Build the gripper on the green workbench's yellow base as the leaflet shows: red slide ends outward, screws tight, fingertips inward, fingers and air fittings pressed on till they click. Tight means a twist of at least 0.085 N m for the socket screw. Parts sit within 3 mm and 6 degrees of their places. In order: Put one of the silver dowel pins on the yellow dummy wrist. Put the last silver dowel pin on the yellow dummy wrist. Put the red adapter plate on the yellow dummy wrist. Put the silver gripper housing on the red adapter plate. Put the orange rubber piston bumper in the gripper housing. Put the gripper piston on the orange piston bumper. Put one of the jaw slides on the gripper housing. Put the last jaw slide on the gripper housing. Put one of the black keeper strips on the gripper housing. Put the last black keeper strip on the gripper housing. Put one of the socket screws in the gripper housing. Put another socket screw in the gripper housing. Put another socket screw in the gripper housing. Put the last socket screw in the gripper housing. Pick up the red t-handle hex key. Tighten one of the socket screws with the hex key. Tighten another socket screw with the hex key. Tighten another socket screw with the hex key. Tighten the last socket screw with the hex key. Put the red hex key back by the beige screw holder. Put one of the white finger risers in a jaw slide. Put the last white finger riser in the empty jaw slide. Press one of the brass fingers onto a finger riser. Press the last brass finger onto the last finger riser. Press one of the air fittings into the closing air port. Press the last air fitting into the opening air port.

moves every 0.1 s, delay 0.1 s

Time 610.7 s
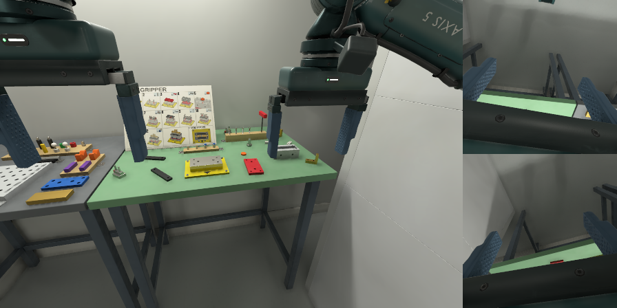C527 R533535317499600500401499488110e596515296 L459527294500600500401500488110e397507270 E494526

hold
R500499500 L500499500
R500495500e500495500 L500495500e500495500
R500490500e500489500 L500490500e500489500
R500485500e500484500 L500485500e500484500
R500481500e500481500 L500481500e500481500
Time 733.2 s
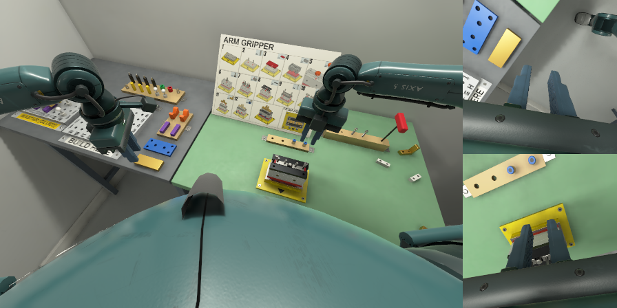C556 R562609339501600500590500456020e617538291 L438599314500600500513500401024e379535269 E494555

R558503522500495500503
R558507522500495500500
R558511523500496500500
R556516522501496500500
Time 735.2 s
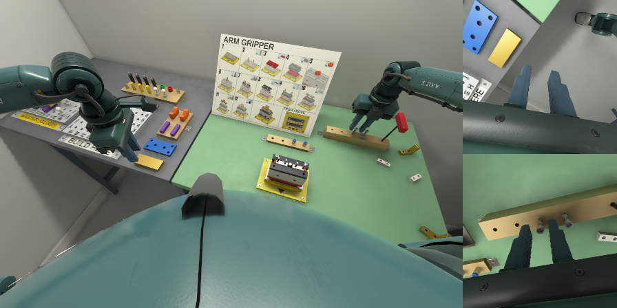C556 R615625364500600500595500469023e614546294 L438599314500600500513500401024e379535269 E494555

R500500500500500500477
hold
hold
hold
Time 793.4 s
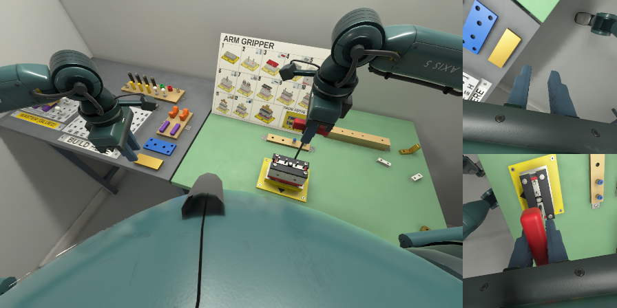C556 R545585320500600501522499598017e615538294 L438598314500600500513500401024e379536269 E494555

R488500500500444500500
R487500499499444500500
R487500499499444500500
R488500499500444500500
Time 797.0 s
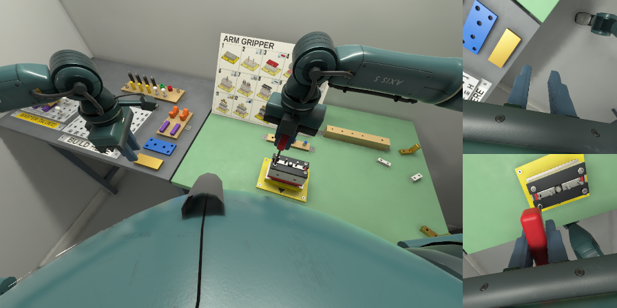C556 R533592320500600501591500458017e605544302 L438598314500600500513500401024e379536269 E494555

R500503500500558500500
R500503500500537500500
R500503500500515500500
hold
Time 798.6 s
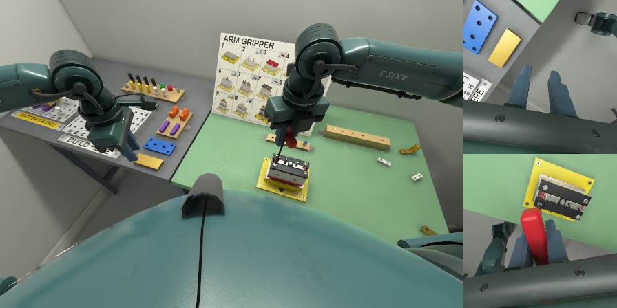C556 R533589320500600501594500533017e606542302 L438598314500600500513500401024e379536269 E494555

R500500500500439500500
R500500500500439500500
R500500500500439500500
R500499500500440500500e500497500
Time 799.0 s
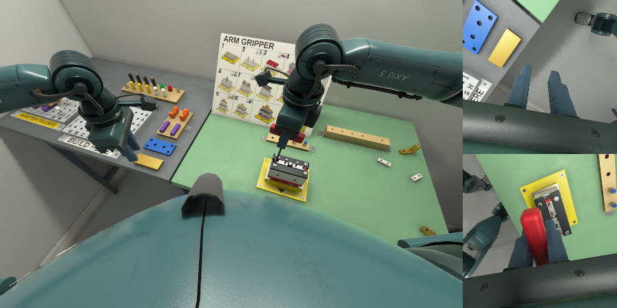C556 R533590319499600501534499594017e606542302 L438598314500600500513500401024e379536269 E494555

R501500500499440500500
R501500500499439500500
R500500500500439500500
R500499500500439500500
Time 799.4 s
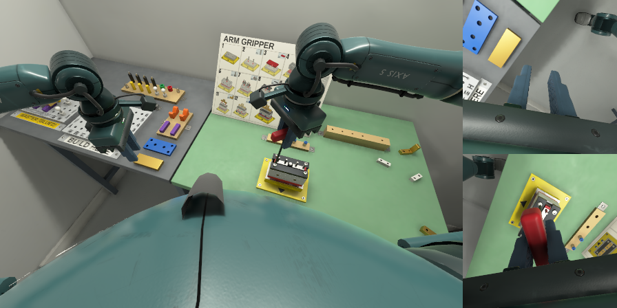C556 R533590320499600500449500586017e606542302 L438598314500600500513500401024e379536269 E494555

R500500499500439500500e498498501
R500500500500439500500
R500500500500439500500
R500499500500439500500
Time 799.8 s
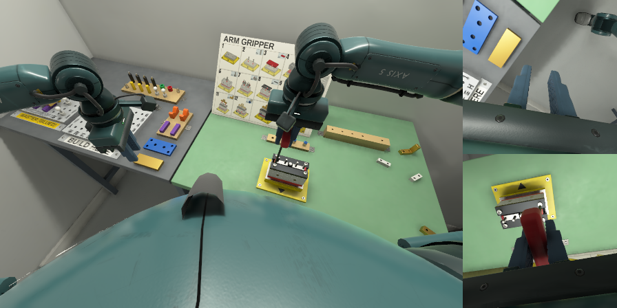C556 R533590320500600500401500515017e606542302 L438598314500600500513500401024e379536269 E494555

R500499500500439500500
R500500500500439500500e499496501
R500500500500443500500
R500499500500464500500
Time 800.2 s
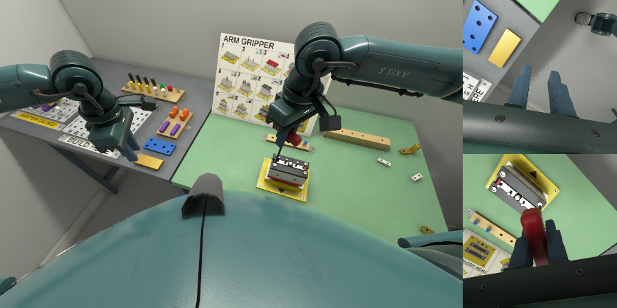C556 R533589319500600500425500434017e605541302 L438598314500600500513500401024e379535269 E494555

R500500500500486500500
hold
R500500500
R500500500
R500503500
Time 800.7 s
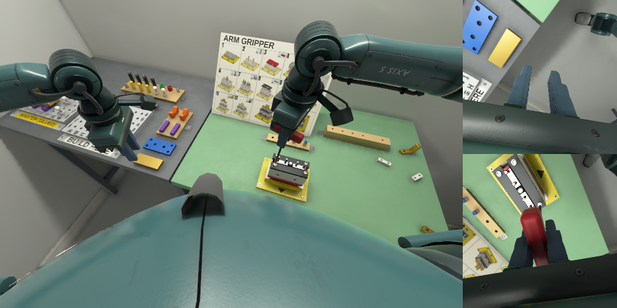C556 R533589319500600500441500419017e605540302 L438598314500600500513500401024e379536269 E494555

R501507500
R501509500
R500509500500505500500
R500505500500525500500
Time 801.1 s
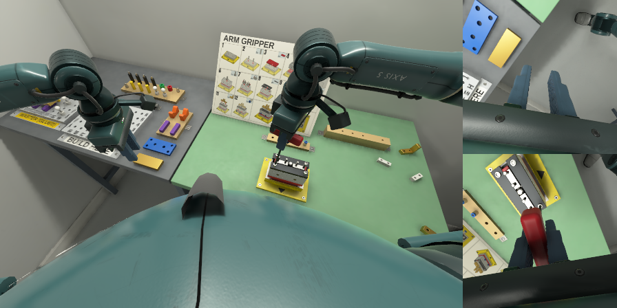C556 R533591319500600500441500419017e606541302 L438598314500600500513500401024e379536269 E494555

R500502500500547499500
R500502500500558499500
R500503500500561500500
R500503500500561500500e501501499
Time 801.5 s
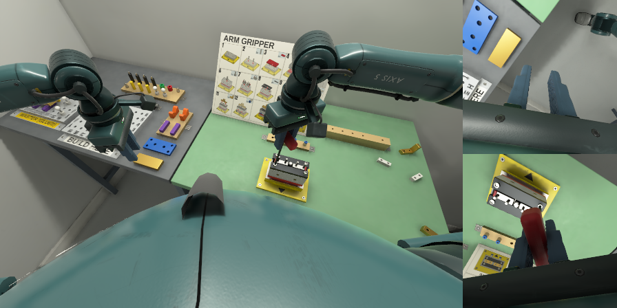C556 R533592319500600500404500473017e605543302 L438598314500600500513500401024e379536269 E494555

R500503500500562500500
R500503500500562500500
R500503500500562500500
R500503500500561500500
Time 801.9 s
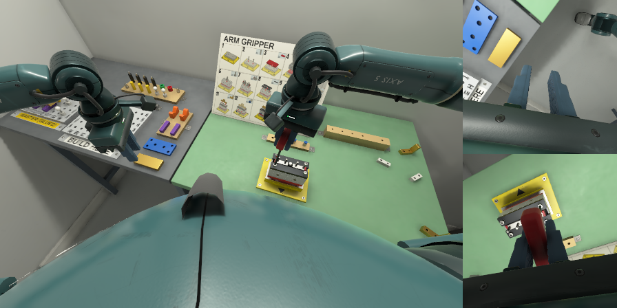C556 R533593320500600500418500557017e606543302 L438598314500600500513500401024e379536269 E494555

R500503500500561500500e499500500
R500503500500561500500
R500503500500561500500
R500503500500561500500
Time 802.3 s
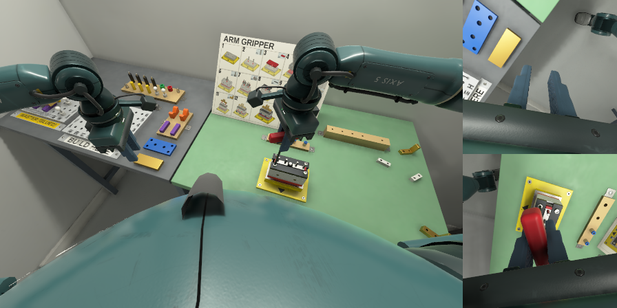C556 R533593320499600500491500600017e606544302 L438598314500600500513500401024e379536269 E494555

R500503500500562500500
R500503500500562500500
R500503500500561500500e500501500
R501503500500561500500
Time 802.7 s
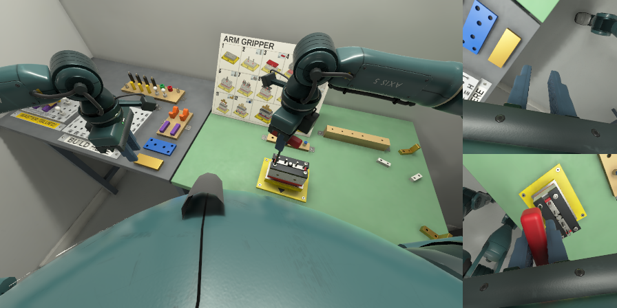C556 R533593320500600501571500570017e606545302 L438598314500600500513500401024e379536269 E494555

R501503500500562500500
R500503500500561500500
R500503500500561500500
R500503500500561500500
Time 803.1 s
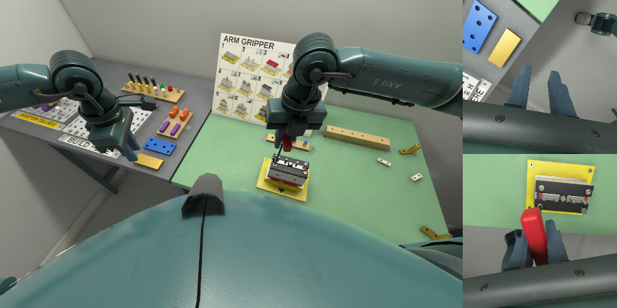C556 R533593320500600501599500489017e605546302 L438598314500600500513500401024e379536269 E494555

R500503500500561500500e500502500
R500503500500561500500
R500503500500557500500
R500503500500538500500
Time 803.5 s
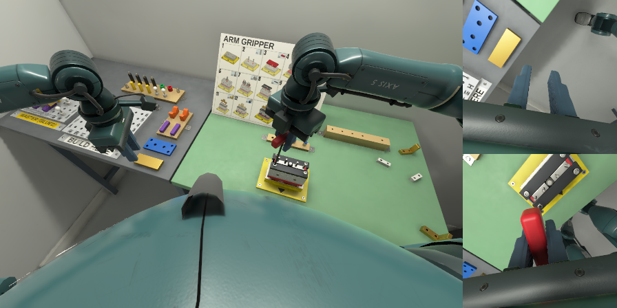C556 R533593320501600501556500417017e605547302 L438598314500600500513500401024e379536269 E494555

hold
hold
hold
R501497500
R501493500500495500500
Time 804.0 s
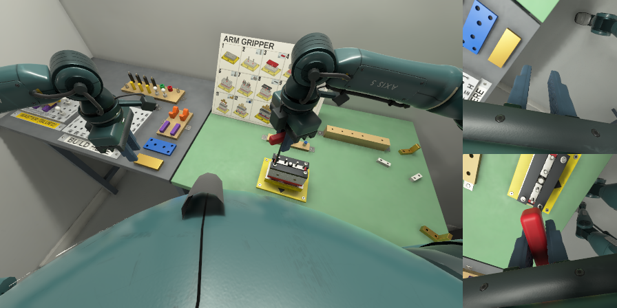C556 R533593320501600501536501407017e605548302 L438598314500600500513500401024e379536269 E494555

R500492501500475500500
R500495500499454500500
R500497500499443500500e502494500
R500499501500440500500
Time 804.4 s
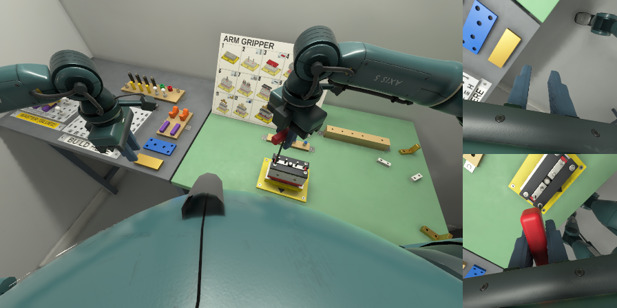C556 R533590320501600501565500424017e605546302 L438598314500600500513500401024e379536269 E494555

R499499500500440500500
R499500500500439500500
R500500500500439500500
R500500500500439501500
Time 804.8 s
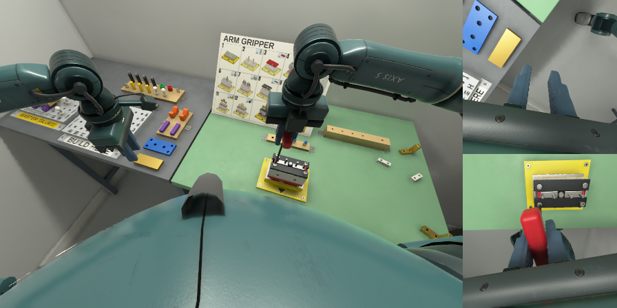C556 R533590320501600501599499490017e605545302 L438598314500600500513500401024e379536269 E494555

R500500499500440501500
R499500500500440500500e501497500
R499500500500439500500
R500499500500439500500
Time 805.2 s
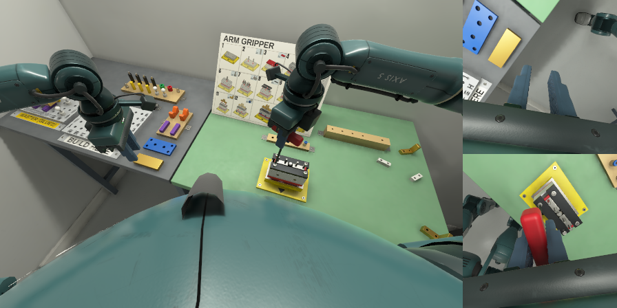C556 R533590320499600501563500577017e605545302 L438598314500600500513500401024e379536269 E494555

R500499500500439500500
R500499500500439500500
R500499500500439500500
R500500499500439500500e501496500
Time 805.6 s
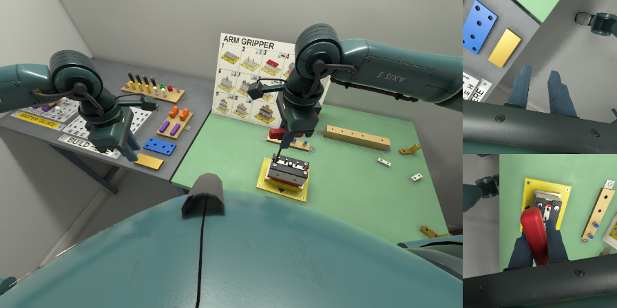C556 R533590320499600501491499600017e605544302 L438598314500600500513500401024e379536269 E494555

R500500499500439500500
R500500500500439500500
R500500500499439500500
R501500500499439499500
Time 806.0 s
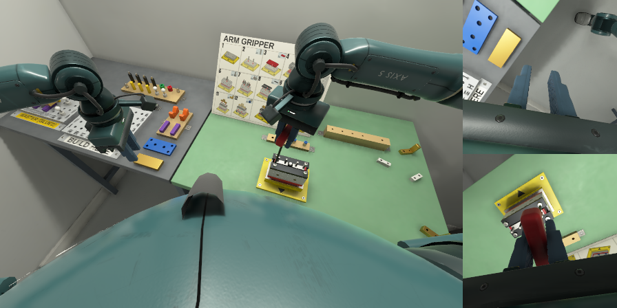C556 R533590319499600500412499547017e605543302 L438598314500600500513500401024e379536269 E494555

R501499500500439500500
R500499500500439500500
R500500500500439500500e499496501
R500500500500443500500
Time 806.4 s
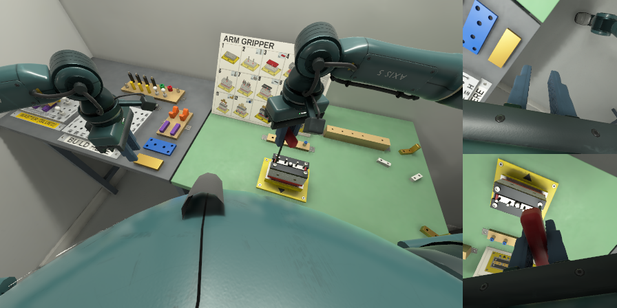C556 R533589319500600500408500462017e605543302 L438598314500600500513500401024e379536269 E494555

R501500500500464500500
R500500500500486500500
R500500500
hold
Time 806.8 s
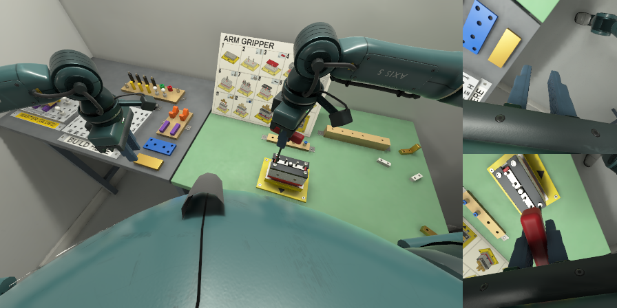C556 R533589319501600500441500420017e605542303 L438598314500600500513500401024e379536269 E494555

R500500500
R500503500
R500507500500499500500
R500509500
R500508500500504501500
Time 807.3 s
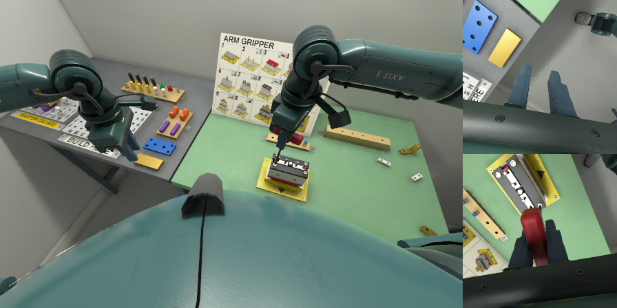C556 R533591319501600500441500419017e605543302 L438598314500600500513500401024e379536269 E494555

R500505500500525500500
R500502500500547500500
R500502500500559500500
R500502500500561500500
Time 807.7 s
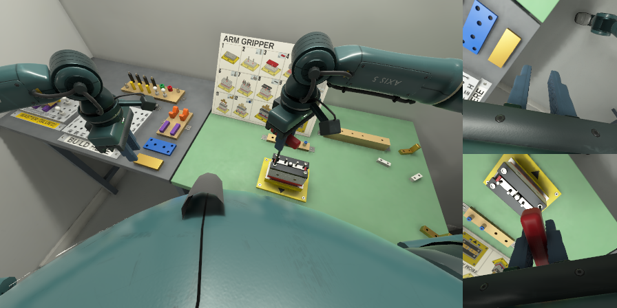C556 R533593320501600500418500443017e605544302 L438598314500600500513500401024e379536269 E494555

R500502500500561500500
R500503500500561500500e501501499
R500503500500562500500
R500503500500562500500
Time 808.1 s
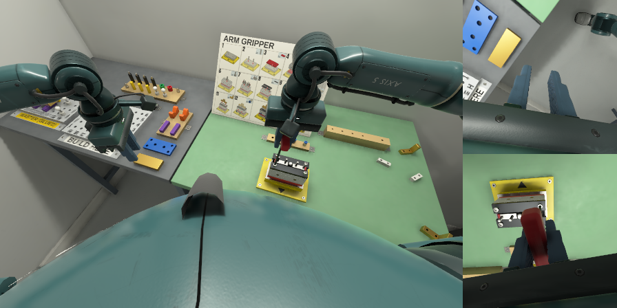C556 R533593320500600500401500515017e605545302 L438598314500600500513500401024e379536269 E494555

R500503500500561500500
R500503500500562500500
R500503500500561500500e499501500
R500503500500561500500
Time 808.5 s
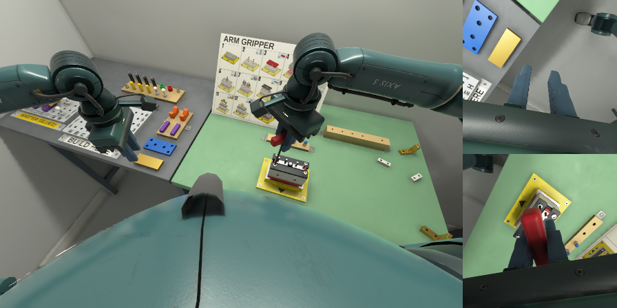C556 R533593320499600500459500591017e606547302 L438598314500600500513500401024e379536269 E494555

R500503500500561500500
R500503500500562500500
R500503500500562500500
R500503500500561500500
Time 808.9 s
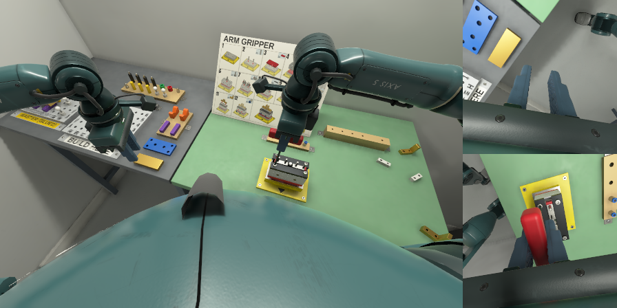C556 R533593320499600501544500590017e605547302 L438598314500600500513500401024e379536269 E494555

R500503500500561500500e500501500
R500503500500562500500
R500503500500562500500
R500503500500561500500
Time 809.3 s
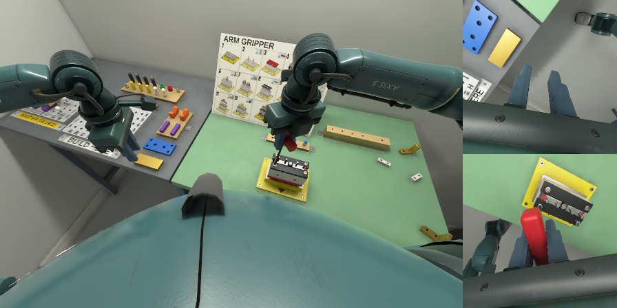C556 R533593320500600501597500522017e605548302 L438598314500600500513500401024e379536269 E494555

R500503500500561500500
R500503500500561500500
R500503500500562500500
R500503500500558500500e500501500
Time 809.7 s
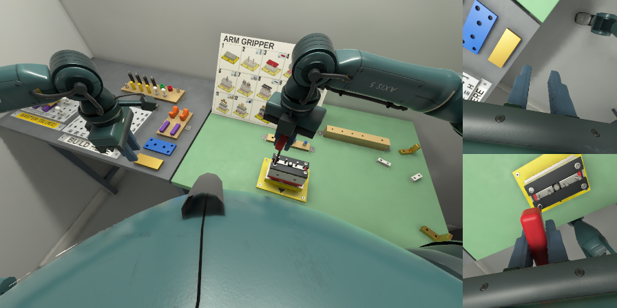C556 R533593320501600501586500449017e605550302 L438598314500600500513500401024e379536269 E494555

R500503500500537500500
R500503500500515500500
hold
hold
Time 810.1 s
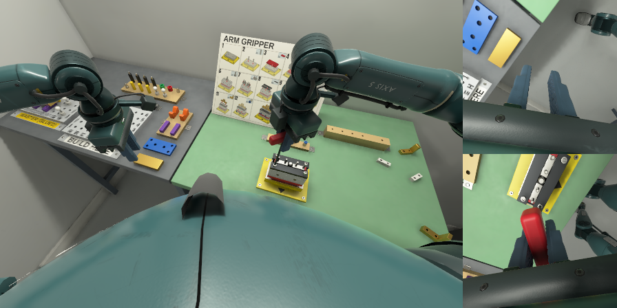C556 R533593320501600501536500407017e604550302 L438598314500600500513500401024e379536269 E494555

R500497500500499500500
R500493500500494500500
R500492500500475500500
R500494500500455500500
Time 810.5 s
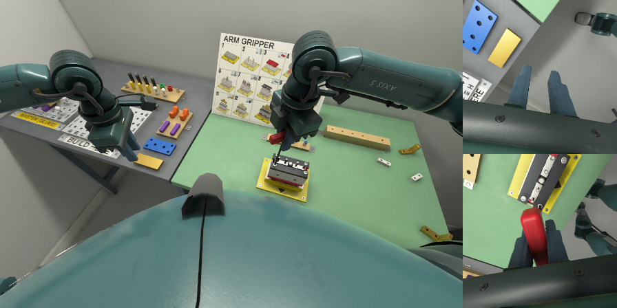C556 R533592319501600501539500408017e604549302 L438598314500600500513500401024e379536269 E494555

R500497500500443500500
R500499500500440500500
R500500500500440500500
R500500500500439500500
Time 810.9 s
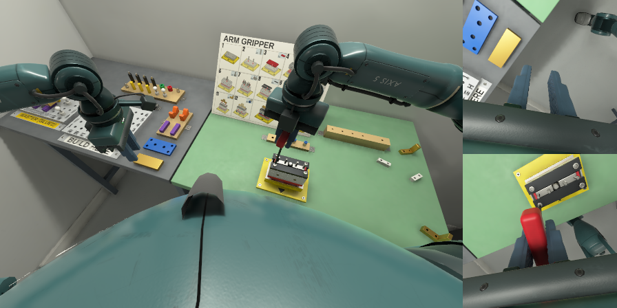C556 R533590320501600501591500458017e605548302 L438598314500600500513500401024e379536269 E494555

R499500500500439500500
R499500500500439500500
R500500500500439500500e500496500
R500499500500440500500
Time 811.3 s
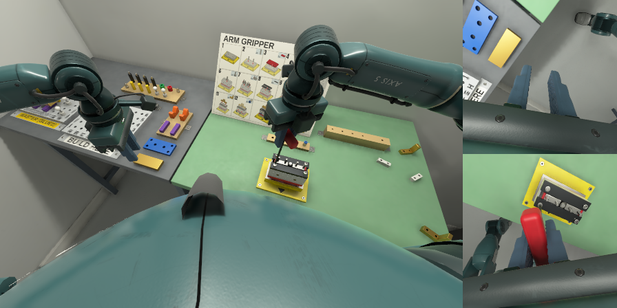C556 R533590320500600501590499544017e605548302 L438598314500600500513500401024e379536269 E494555

R500499500500440500500
R500500500499439500500
R500500500499438500500
R500500500500439500500
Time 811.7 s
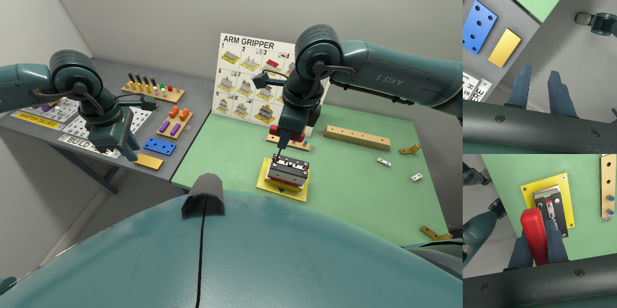C556 R533590320499600501524499597017e605547302 L438598314500600500513500401024e379536269 E494555

R500500499500440500500
R500500499500439500500e502494500
R500499500500439500500
R500499500500439500500
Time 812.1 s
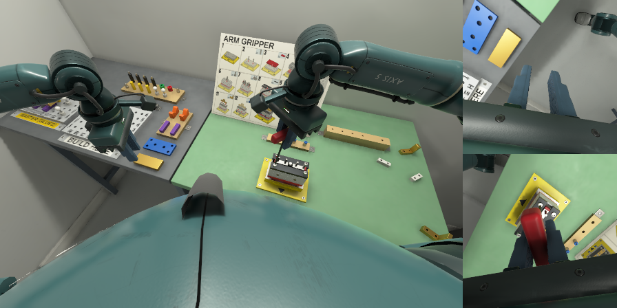C556 R533590319500600500440500580017e605546302 L438598314500600500513500401024e379536269 E494555

R500500500499439500500
R500500500499439500500
R501500500500439500500
R501499500500439500500
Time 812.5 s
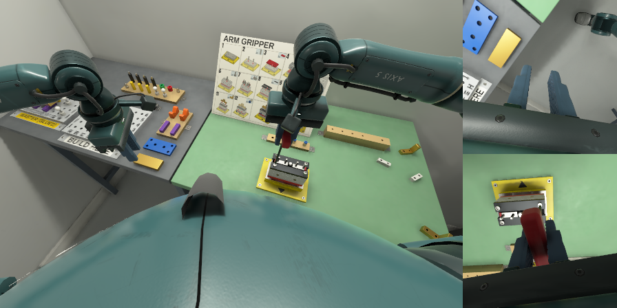C556 R533590319500600499400500504017e605545302 L438598314500600500513500401024e379536269 E494555

R500499500500440500500
R500500500500444500500
R500500500500463500500
hold
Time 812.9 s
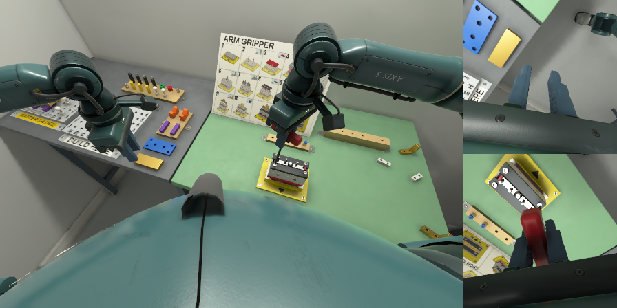C556 R533590319501600500431500427017e605545302 L438598314500600500513500401024e379536269 E494555

hold
hold
R500504501
R500508501501499501500
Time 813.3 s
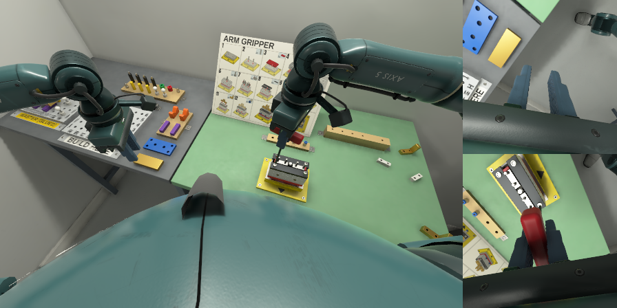C556 R533590319501600500441500419017e605545302 L438598314500600500513500401024e379536269 E494555

R500510500
R500508499500504500500
R500506500500525500500
R500506500499547500500e499502500
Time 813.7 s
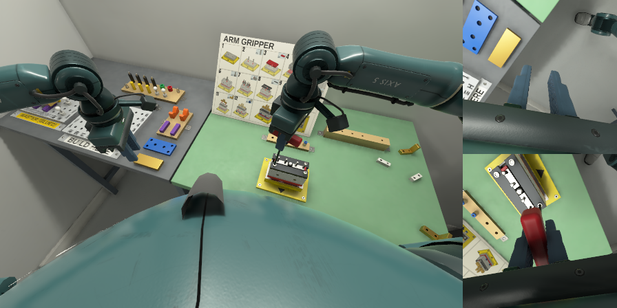C555 R533592320500600501437501422017e605546302 L438598314500600500513500401024e379536270 E494555

R500506500499559500500e502502499
R500506500499561500500e501503499
R500506499500562501500e501505498
R500506499500562501500e501505498
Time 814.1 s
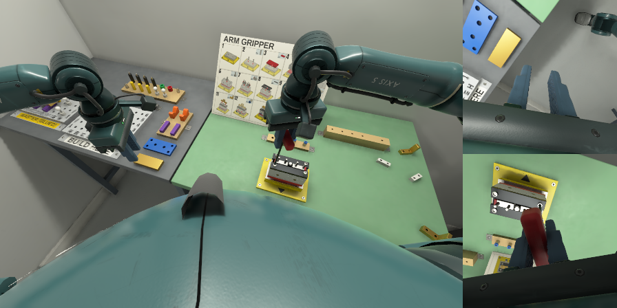C556 R533592320500600500400500493017e605546302 L438598314500600500513500401024e379536269 E494555

R500506500499562501500e501505498
R499506500499561501500e502506498
R499506500499561501500e502505498
R499506500500561501500
